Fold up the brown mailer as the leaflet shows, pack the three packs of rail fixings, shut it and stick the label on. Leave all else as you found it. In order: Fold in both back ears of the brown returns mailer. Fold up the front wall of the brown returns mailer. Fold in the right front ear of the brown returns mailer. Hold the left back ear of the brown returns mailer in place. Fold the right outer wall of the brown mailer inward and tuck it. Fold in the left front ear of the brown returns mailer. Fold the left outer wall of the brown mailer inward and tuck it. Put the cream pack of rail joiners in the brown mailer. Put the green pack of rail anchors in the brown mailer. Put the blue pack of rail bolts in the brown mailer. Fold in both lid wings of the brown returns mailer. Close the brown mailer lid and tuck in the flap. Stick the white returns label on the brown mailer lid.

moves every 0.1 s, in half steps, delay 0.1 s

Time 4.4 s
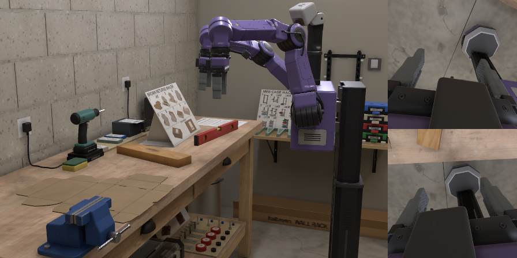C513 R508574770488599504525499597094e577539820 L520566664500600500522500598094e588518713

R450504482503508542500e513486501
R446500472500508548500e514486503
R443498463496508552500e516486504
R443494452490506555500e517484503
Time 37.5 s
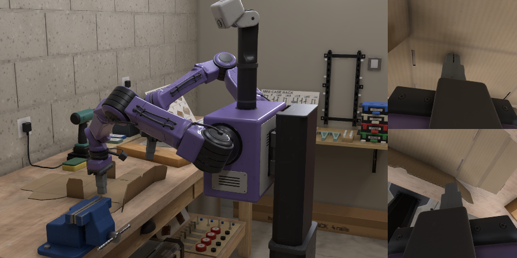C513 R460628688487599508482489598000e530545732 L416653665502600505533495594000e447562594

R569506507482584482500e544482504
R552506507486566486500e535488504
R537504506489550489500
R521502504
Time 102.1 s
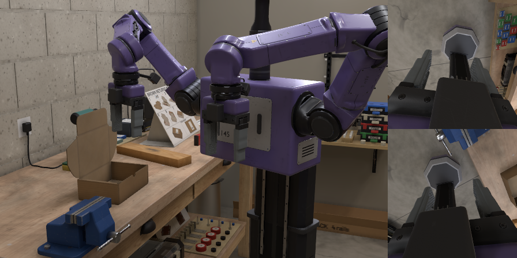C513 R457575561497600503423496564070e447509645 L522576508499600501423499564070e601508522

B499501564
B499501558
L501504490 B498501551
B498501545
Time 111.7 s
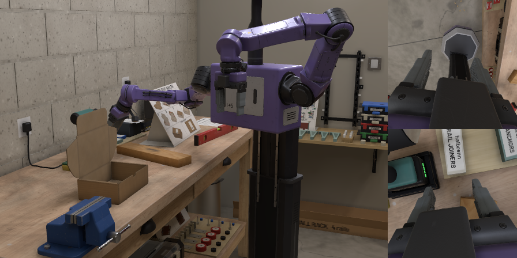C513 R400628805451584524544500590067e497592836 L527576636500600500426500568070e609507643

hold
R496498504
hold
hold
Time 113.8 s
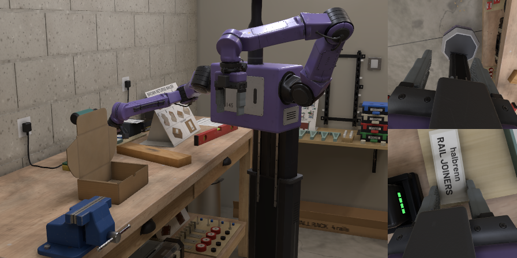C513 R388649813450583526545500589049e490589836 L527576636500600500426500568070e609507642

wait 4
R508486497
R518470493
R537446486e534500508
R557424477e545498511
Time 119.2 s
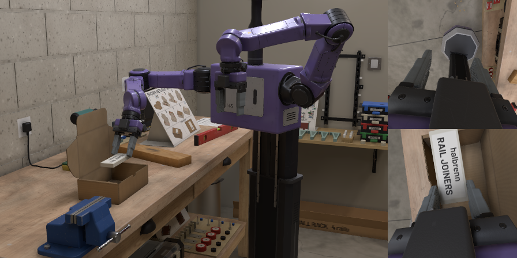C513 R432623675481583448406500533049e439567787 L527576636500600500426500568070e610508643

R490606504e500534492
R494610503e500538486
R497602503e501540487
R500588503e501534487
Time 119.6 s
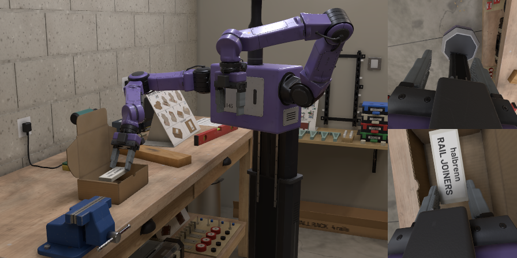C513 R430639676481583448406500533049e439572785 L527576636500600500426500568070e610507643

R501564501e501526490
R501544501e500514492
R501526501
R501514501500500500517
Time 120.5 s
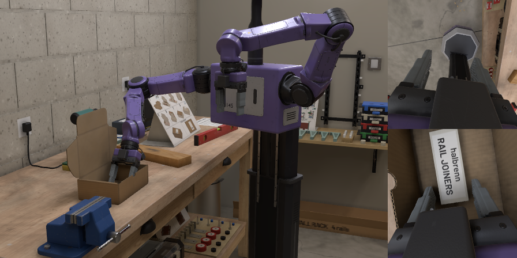C513 R430650676481583448406500533066e439575783 L527576636500600500426500568070e609507643

R504454499
R506422497
R510396499500502500503
R514374506507506496500
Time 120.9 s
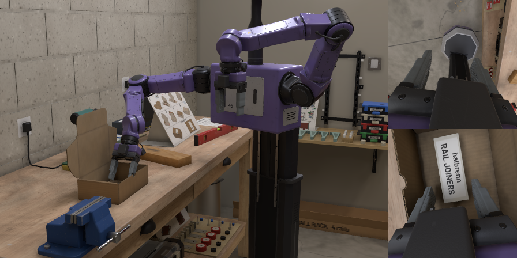C513 R431641676481583447406500533069e438572785 L527576636500600500426500568070e609507643

R523370517514512492500
R531392537530520482500e497458497
R538424555542528475500
R544452566551536469500
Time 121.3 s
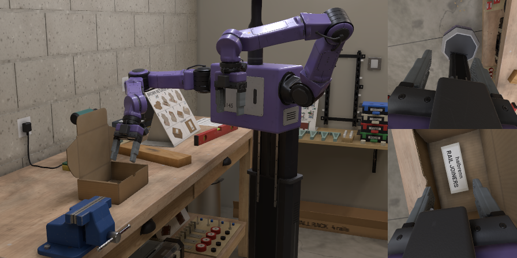C513 R434624680483589458409502541069e438565786 L527576636500600500426500568070e609507643

R547468572555538467500
R544476569554538469500
R541480564549534470500
R534482551541528476500
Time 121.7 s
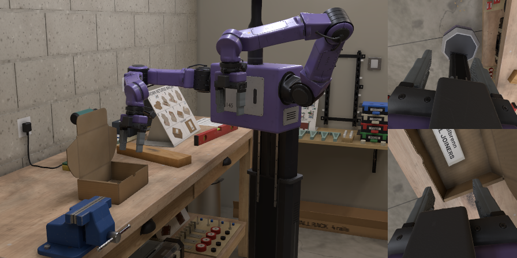C513 R441620690492599485419503559069e438560781 L527576636500600500426500568070e609507642

R527486541533522482500
hold
R508496514
hold
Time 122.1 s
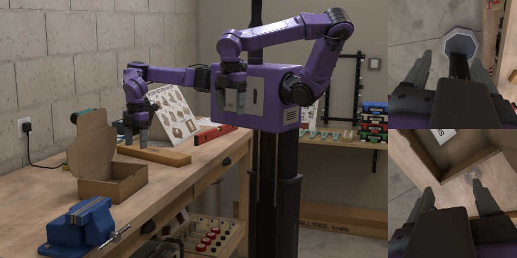C513 R444618695499600499425500566069e437557779 L527576636500600500426500568070e609507642

hold
R501500501501500499500
hold
hold
hold
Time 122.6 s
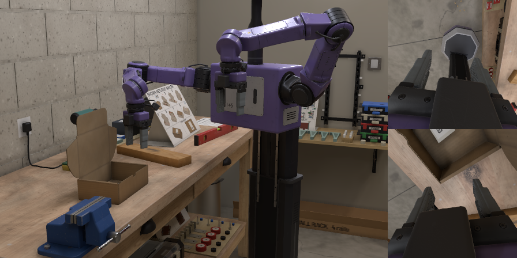C513 R444618695500600500425500566069e437557779 L527576636500600500426500568070e609507643

Re503478497
Re506454494
Re511428489
Re517412486
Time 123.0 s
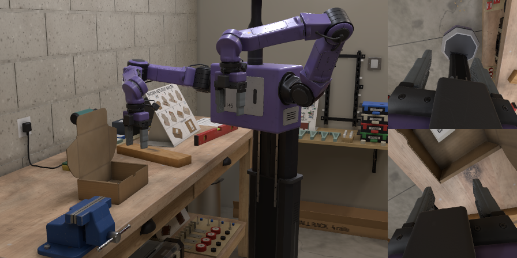C513 R444618695500600500425500566069e438552778 L527576636500600500426500568070e609507643

R500500500e523404483
R500498500e530398476
Re538392470
R499498501e547390462
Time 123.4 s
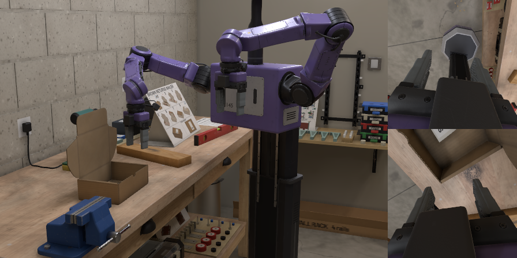C513 R445618695500600500425500566069e442538775 L527576636500600500426500568070e609507642

Re557388455
Re565392446
Re575396439
Re582404432
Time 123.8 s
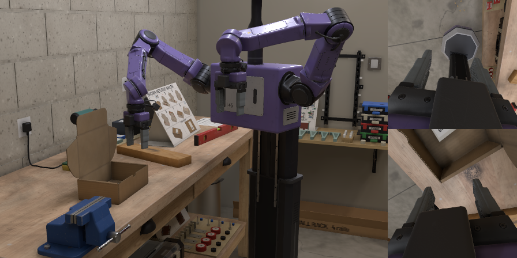C513 R445618695500600500425500566069e450521767 L527576636500600500426500568070e609507643

Re588414426
Re590426424
Re592438422
Re588450424
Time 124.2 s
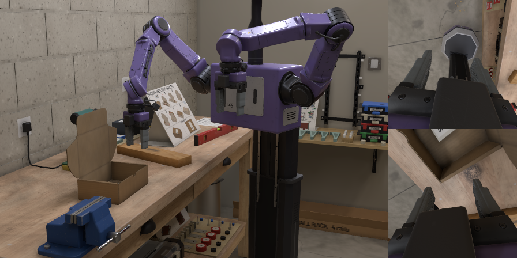C513 R445618695500600500425500566069e463509757 L527576636500600500426500568070e609507643

Re568466441
hold
hold
hold
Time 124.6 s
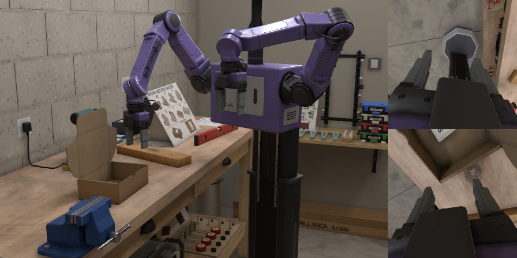C513 R444618695500600500425500566069e471505750 L527576635500600500426500568070e609507643

hold
hold
R500500500
R500502508500502500500
R500508531501508499500
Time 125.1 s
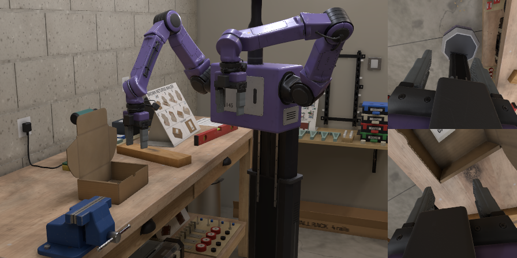C513 R444618695500600500425500566069e472505749 L527576636500600500426500568070e609507642

R509520559504516493500
R531538588511526483500
R559558607517536472500
R588574619524546465500
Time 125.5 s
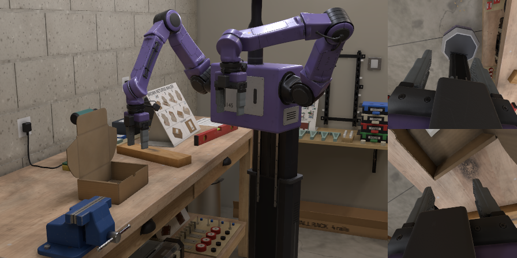C513 R446621703504600502431501572069e471505752 L527576636500600500426500568070e609507642

R602578630530552459500
R600570646534554458500
R583554660535554459500
R555530674535550465500e465516550
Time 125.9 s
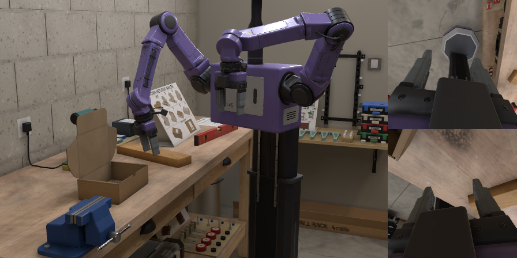C513 R460632723526596513452501588069e466508754 L527576635500600500426500568070e609507642

R526510684533546473500
R497492687528542480500
R476478685527538487500
R460468684525532492500
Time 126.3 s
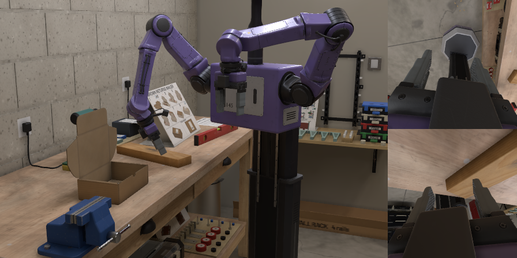C513 R464635746542589519472493596069e463509761 L527576636500600500426500568070e609507642

R449462681523530494500
R441460678521526499500e511490534
R434458677518526501500e504496510
R428456674518524504500e496504496
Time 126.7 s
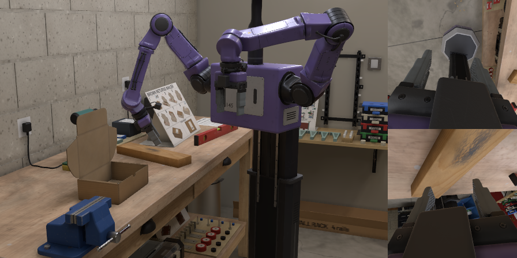C513 R457630773549585520488483598069e464507770 L527576636500600500426500568070e609507642

R421452673517522506500e489510503
R418452670516522507500e477520506
R414452668514520508500e470526518
R408454668514520511500
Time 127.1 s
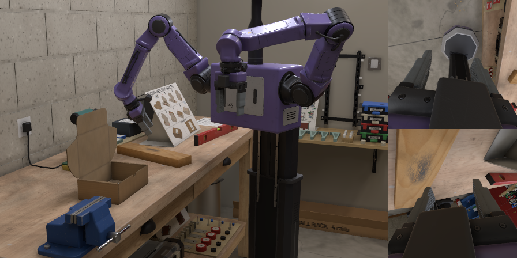C513 R447624798550584521501476597069e463508771 L527576636500600500426500568070e609507642

R404454667511520514500
R398456664510518516500
R395460661507518518500e463552571
R388468657504518524500e462564572
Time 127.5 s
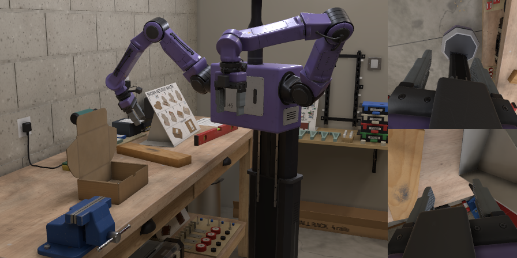C513 R431617825547586519515471594069e457515780 L527576636500600500426500568070e610507642

R377480649501518533500
R360498632494516545500e469580591
R354520603487514555500e477580588
R364544562479508561500e483570568
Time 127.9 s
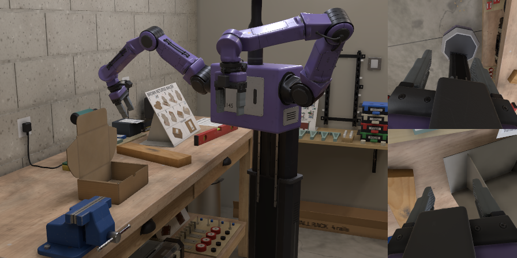C513 R413614846534593514529475592069e452526793 L527576636500600500426500568070e610507642

R385560524477502559500
R415562494480498551500
R442552482487498538500e499516516
R466534483493498524500e497508506
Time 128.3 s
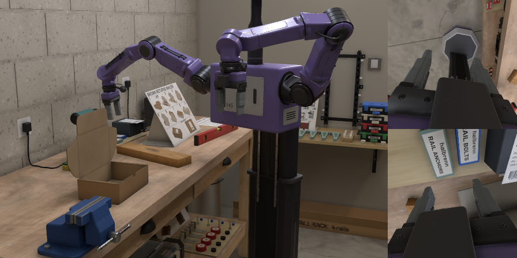C513 R397623850508600502536495593069e451533800 L527576636500600500426500568070e609507642

hold
hold
hold
hold
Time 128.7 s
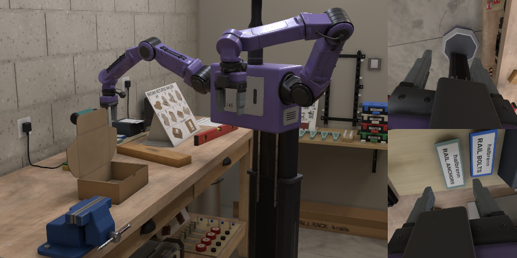C513 R394626848500600500535500594069e450533800 L527576636500600500426500568070e609507643

hold
R497522500500498500497
R496546501
R494580503
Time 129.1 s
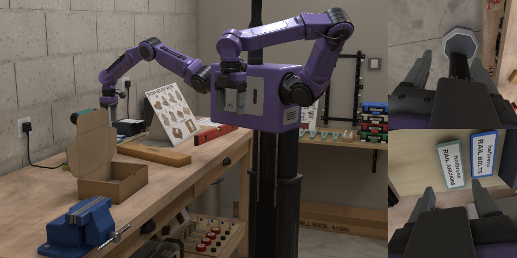C513 R393627848500600500535500594066e450533800 L527576636500600500426500568070e609507643

R493598504
R496602504
R497592503
R499572501
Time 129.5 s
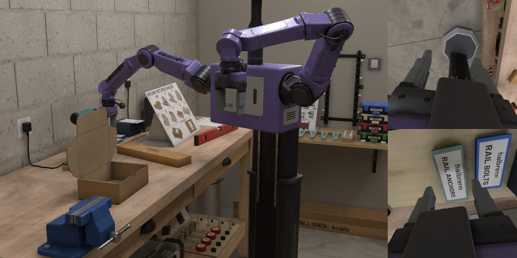C513 R392642849501600500534500594066e448544804 L527576636500600500426500568070e609507643

R500554500
R500538500
R501528501
R500518500
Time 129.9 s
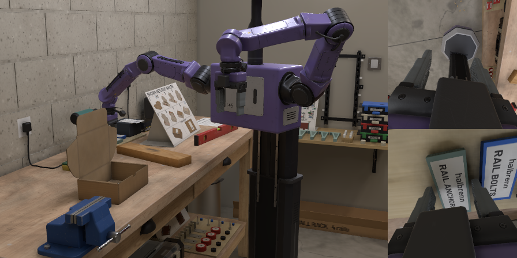C513 R392650849500600500534500594066e447549805 L527576636500600500426500568070e609507643

R500510500500500500460
R500504500500500500460
R500500500500500500460
R500500500500500500490
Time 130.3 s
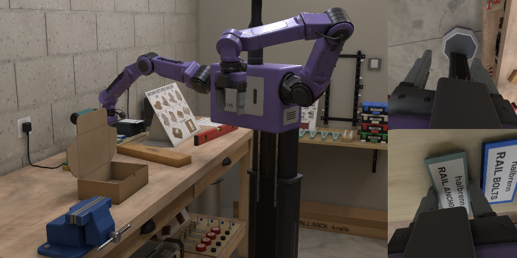C513 R392651849500600500534500594054e447550806 L527576636500600500426500568070e609507643

R500500500500500500490
R500500500500500500490
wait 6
R500502500
hold
hold
hold
R500486500
R503468500
R513440504501506496500
R530416507503512486500
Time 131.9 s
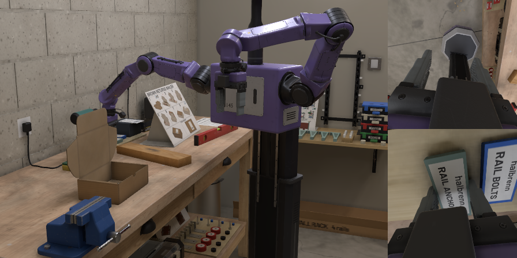C513 R392649849500600500534500594054e448547805 L527576636500600500426500568070e609507643

R568400500504522470500
R606394487507528456500
R632404456504526451500
R640418425503516452500
